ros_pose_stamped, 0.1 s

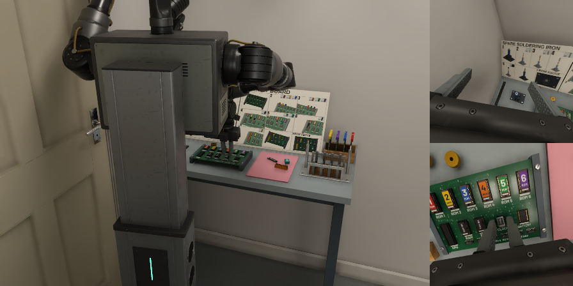R 499 -115 55, 14 -2 -99, -17 -99 0, 21. L 553 140 499, 74 31 -60, 5 -91 -41, 110. Base. Camera -1029 -364 749, 90 18 -39, 19 -98 -1
right_pose: {position: {x: 0.4990, y: -0.1154, z: 0.0545}, orientation: {x: 0.994, y: -0.086, z: 0.071, w: 0.004}}
right_gripper: {position: 0.0210}
left_pose: {position: {x: 0.5526, y: 0.1401, z: 0.4985}, orientation: {x: -0.892, y: 0.060, z: -0.400, w: 0.202}}
left_gripper: {position: 0.1100}
base: {forward: 0.0000, left: 0.0000, turn_left: 0.000}

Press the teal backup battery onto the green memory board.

right_pose: {position: {x: 0.5023, y: -0.1425, z: 0.0712}, orientation: {x: 0.992, y: -0.069, z: 0.104, w: -0.002}}
right_gripper: {position: 0.0310}
left_pose: {position: {x: 0.5524, y: 0.1399, z: 0.4985}, orientation: {x: -0.892, y: 0.060, z: -0.399, w: 0.202}}
base: {forward: 0.0002, left: 0.0000, turn_left: 0.000}
